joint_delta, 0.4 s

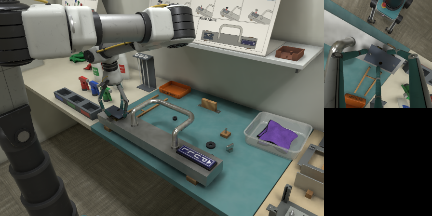R joints 83 22 -112 121 70 -71 16, 404 34 93, 0 3 -100, 5 100 2, 67, tips 0 -43 199, 33 20 201, -33 20 201. Torso joints 452. Base. Camera -146 -763 672, 61 59 -52, 66 -75 -8

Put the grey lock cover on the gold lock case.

R489498493492487506499485t500502500i484496497m516496498 B500500500
